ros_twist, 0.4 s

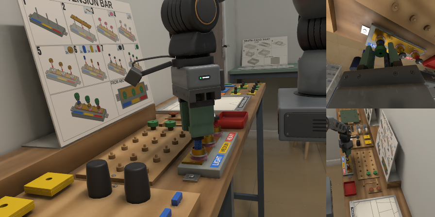R 311 419 70, 0 -1 -100, 56 -83 0, 36. Camera 182 906 202, 36 -91 -19, -93 -35 -8

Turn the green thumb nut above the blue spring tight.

twist: {linear: {x: 0.001, y: 0.000, z: -0.001}, angular: {x: 0.00, y: 0.00, z: 0.01}}
gripper: {position: 0.032}
